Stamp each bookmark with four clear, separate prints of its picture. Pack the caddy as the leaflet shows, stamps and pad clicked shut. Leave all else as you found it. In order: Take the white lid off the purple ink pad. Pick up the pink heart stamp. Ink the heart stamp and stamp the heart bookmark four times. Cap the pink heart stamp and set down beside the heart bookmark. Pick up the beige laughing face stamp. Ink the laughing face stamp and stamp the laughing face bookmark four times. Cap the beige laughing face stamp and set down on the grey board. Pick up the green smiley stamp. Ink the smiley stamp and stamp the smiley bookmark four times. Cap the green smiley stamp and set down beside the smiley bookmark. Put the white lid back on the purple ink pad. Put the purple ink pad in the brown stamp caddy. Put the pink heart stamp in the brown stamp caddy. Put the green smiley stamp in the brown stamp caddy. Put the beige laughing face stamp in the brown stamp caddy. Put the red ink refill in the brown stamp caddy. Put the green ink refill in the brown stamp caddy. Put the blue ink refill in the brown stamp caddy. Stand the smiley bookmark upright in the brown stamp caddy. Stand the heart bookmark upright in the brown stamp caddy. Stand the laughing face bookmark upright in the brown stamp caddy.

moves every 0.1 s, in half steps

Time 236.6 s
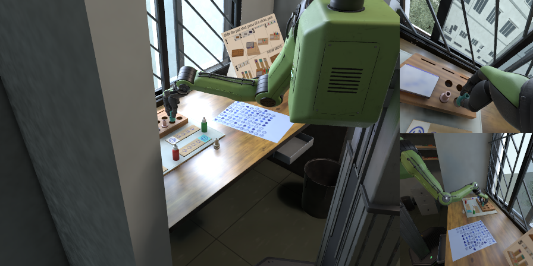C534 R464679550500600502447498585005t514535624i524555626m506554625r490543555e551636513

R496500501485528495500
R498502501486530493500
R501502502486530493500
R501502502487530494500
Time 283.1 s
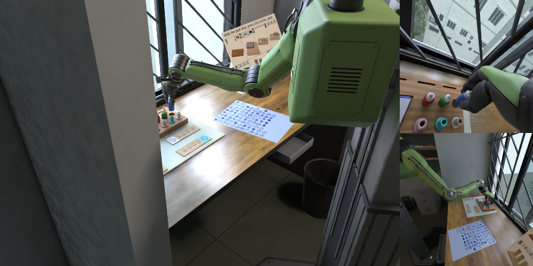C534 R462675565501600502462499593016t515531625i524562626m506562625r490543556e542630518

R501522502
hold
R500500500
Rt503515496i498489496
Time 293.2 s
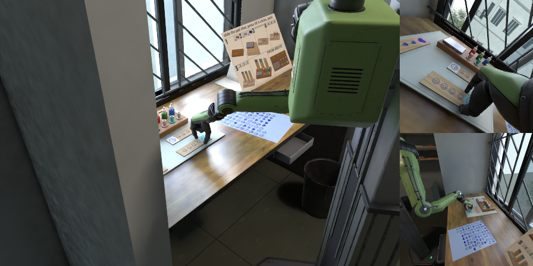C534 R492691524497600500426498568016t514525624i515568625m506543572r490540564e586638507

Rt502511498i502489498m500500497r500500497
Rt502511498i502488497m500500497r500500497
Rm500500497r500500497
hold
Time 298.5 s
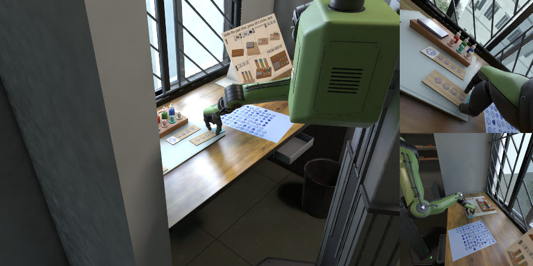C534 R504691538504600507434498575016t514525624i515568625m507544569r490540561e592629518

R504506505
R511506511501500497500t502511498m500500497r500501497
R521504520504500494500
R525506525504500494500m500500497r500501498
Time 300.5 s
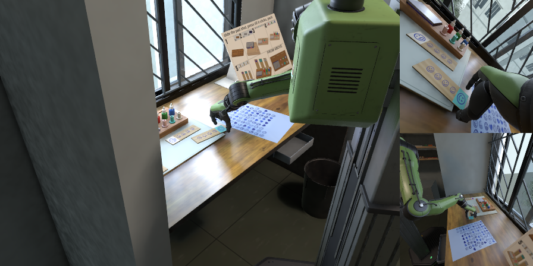C534 R513691546512598513434498575037t515510624i515581625m507544574r490540566e595623523

hold
hold
R500500500
R500502500500502500500
R499506498496508506500
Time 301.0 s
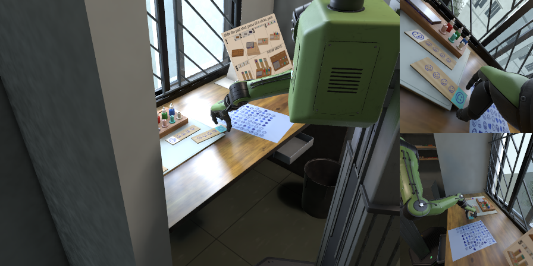C534 R513691546513598513434498575036t515512624i515581625m507544574r490540566e595623524

R499510496493514509500
R501514497493512509500
R501514497494506507500
R502510499497502503500
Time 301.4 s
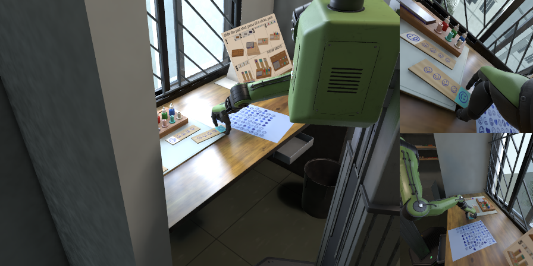C534 R513694545507599508440498580036t514512624i515581625m507544574r490540566e596624522

R500504500
hold
hold
Rt502499500
Rt503499501
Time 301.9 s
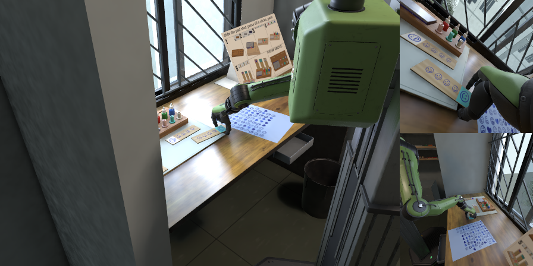C534 R513694545507599507440498580034t513514624i515581625m507544574r490540566e596624522

Rt504498501
hold
Rt504503500i500496500
Rt503511500i500488500
Ri500488500
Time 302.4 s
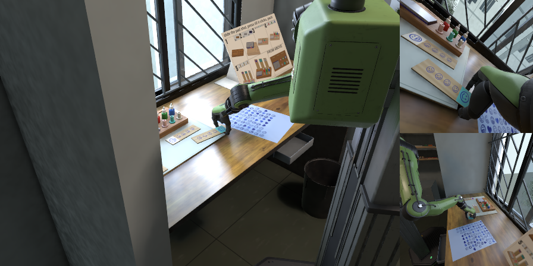C534 R513694544507599507440499580028t512516624i515574625m507544574r490540566e596624522

Rt503511500i500488500
R498502512501500502500t503502500i500498500
Rm500500498r500500498
hold
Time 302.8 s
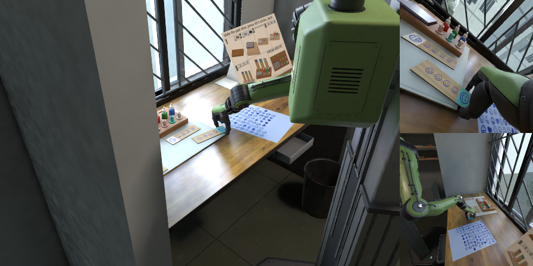C534 R513694544507600507440498580028t512515624i515573626m507544573r490540565e596624522

Rt503504500m500500497r500500497
Ri500499499
hold
Rt503506500i500497500r500501499
R498502501500500500500
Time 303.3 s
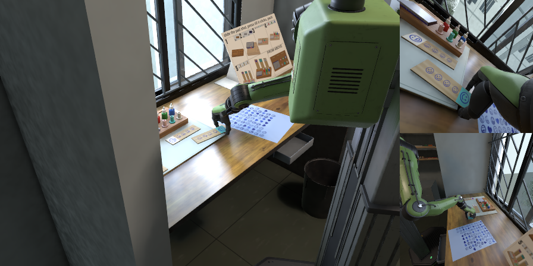C534 R513694544507600507440498580028t512516624i515573625m507544570r490541562e596624522

hold
Rt504504500i501495499
hold
hold
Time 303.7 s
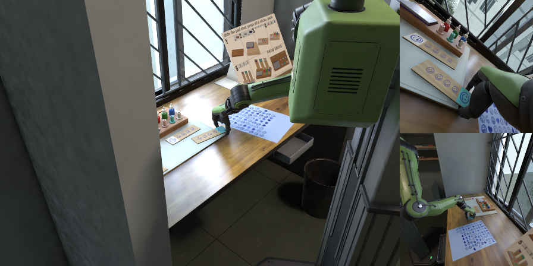C534 R513694544507600507440499580027t512517624i515573625m507544570r490541562e596625521

hold
R500500506t502502500i500498500
Rt500499500i500499500
Rt500498500i500501500
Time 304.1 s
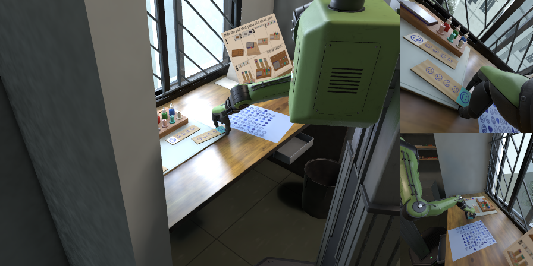C534 R513694543507600507440499580027t512517624i515574626m507544570r490541562e596624521

Rt500497500i500503500
Rt500495500i500504500
Ri500504500
Rt500495500
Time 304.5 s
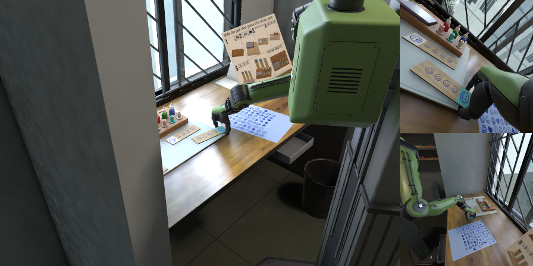C534 R513694544507600507440499580032t511514624i515578625m507544570r490541562e596624522

Rt500495500i500501500
R503500501500502500500
R504496500499504503500t501496500
R504496500
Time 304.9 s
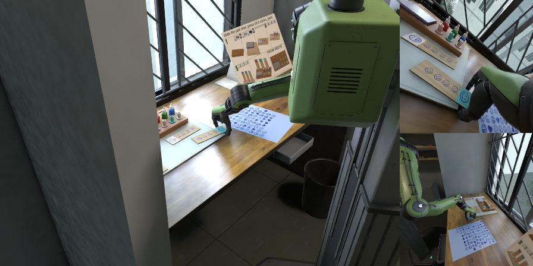C534 R513694544506600506441499581036t511510624i515579625m507544570r490541562e596624522

R503496501499502503500t501501500i500501500m500500501r500500501
Rt502504500m500500502r500499503
Rm500500503r500499503
Rt502503500r500499503
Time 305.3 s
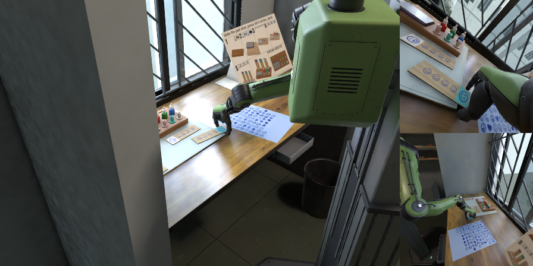C534 R514693544505600506442498581034t513513624i515580625m507544573r490540565e597623522

hold
Rm499500501
R497500499
Rt501501500i501499500m500500501
R497500499t501509500i501491500
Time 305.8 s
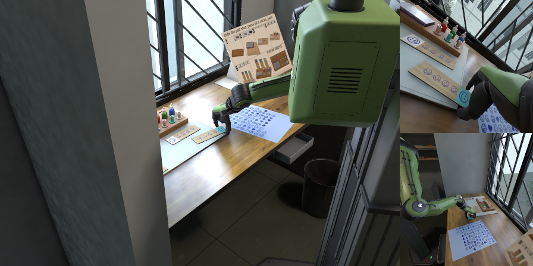C534 R513693544505600506442498581032t515514624i515579625m506544574r490540566e597623522

Rt500512500i500488500
Rt500511500i499488500
Rt500501500i500497499m500500499
Rm500500498r500501498
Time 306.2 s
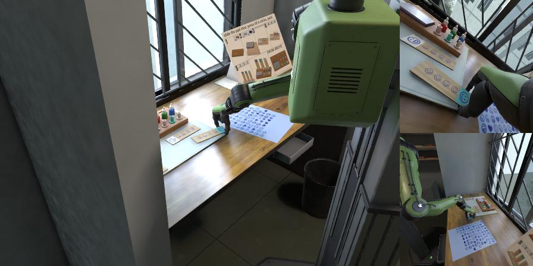C534 R513693544505600506442498581026t514518625i514574626m506543574r490540566e597624522

Rt501501499m500500497
Rm500500497r500500497
Rr500500498
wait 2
R499482498504498494500
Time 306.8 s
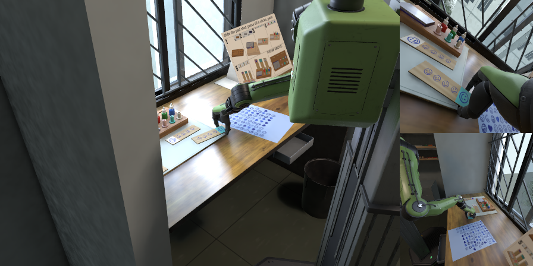C534 R513694544505600506442498581027t515517624i515574625m507544571r490541562e597624522

R497466499508496488500
R495456498510496487500
R497460497510498487500
R499474498505498491500t499504500m500500499
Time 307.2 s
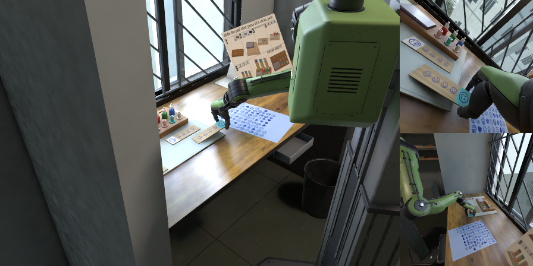C534 R513686544513598512440498580027t515517624i515574625m507544570r490541562e595623524

R500490500
hold
R500500500500500500500
hold
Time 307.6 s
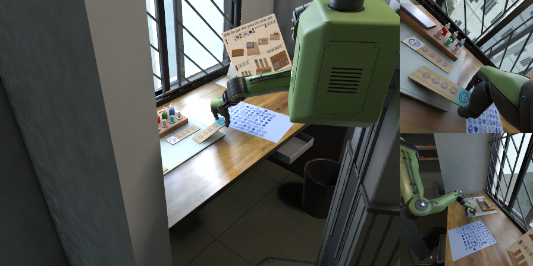C534 R513685544514598514439498580027t514518624i515574625m507544570r490541562e594623524

R500494500e500494500
R500482500e500482500
R500468500e500470500
R500458500e500460500
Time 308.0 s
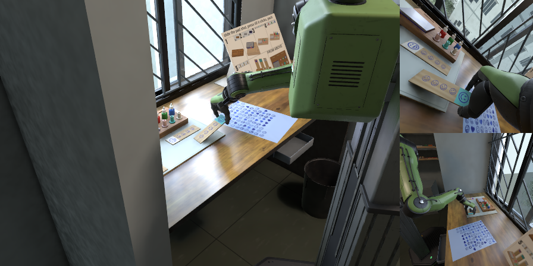C534 R513680544514598514439498580027t514518624i515574625m507544570r490541562e594620524

R500448500e500452504
R500442500e500448506
R500444500e500448504
R500450500e501452502
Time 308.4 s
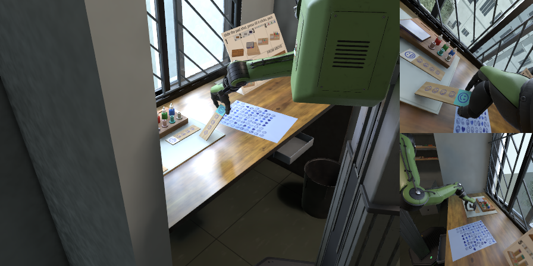C534 R513669544514598514439497580027t514518624i515574625m507544570r490541562e594609525

R500452500e500452500
R500452500e500454500
R500450500e500452500
R500450500e501452502
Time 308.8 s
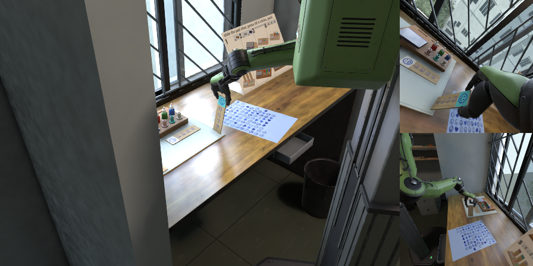C534 R513659544514598514439497580026t514518624i515574625m507544570r490541562e594599525

R500450500e501452502
R500452500e500454500
R500452500e500452500
R500452500e500452500
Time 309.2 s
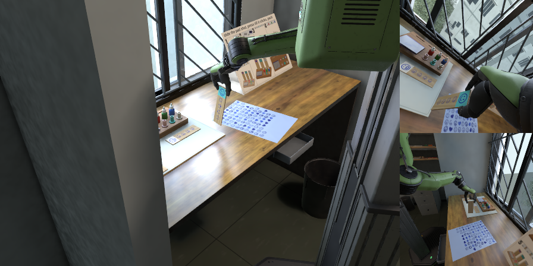C534 R513649544514598514439497580026t514518624i515574625m507544570r490541562e594589525

R501456502i500496500e499454498
R501466502e500460496
R500480500e500476496
Rt501504500i501497500
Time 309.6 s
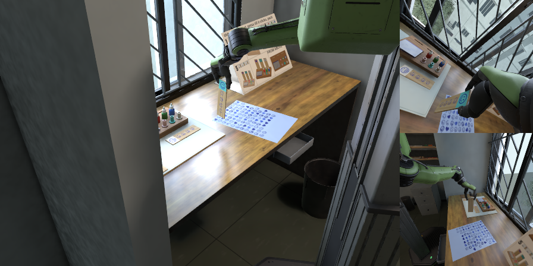C534 R513643544514598513439498580025t514519624i515572625m507544570r490541562e594581524

hold
hold
Rt500504499i500496499
hold
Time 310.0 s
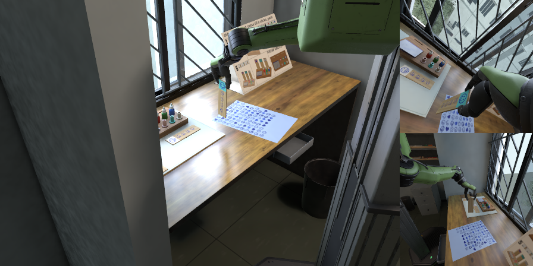C534 R513643544514598513439498580023t515520624i515572625m507544570r490541562e594581524

B500500499
B500500493
B500500483
B500500472
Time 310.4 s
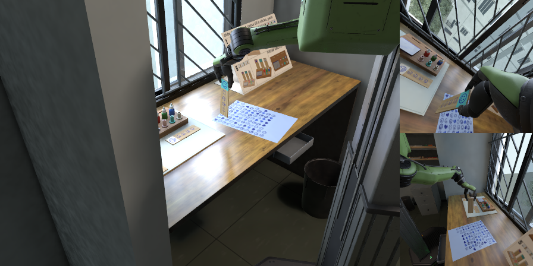C534 R515643545515598513441498581022t515521624i515571625m507544570r490541562e596581524

R503500501 B500500462
B500500453
B500500445
R502498499 B500500437
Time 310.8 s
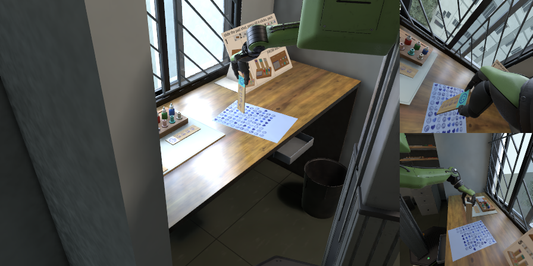C534 R531643552516598511452498587022t515521624i515571625m507544570r490541562e609581521

B500500431
B500500425
B500500420
B500500416
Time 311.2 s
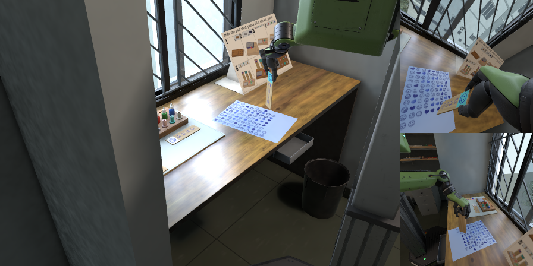C534 R563643559519598507474498596022t515521624i515571625m507544570r490541562e629581512

R502500499 B500500415
B500500414
B500500414
B500500416
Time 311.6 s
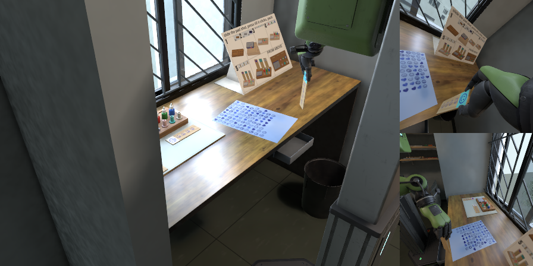C534 R597643559520598502498498600022t515521624i515571625m507544570r490541562e649581497

B500500419
B500500424
R498498501 B500500429
B500500436
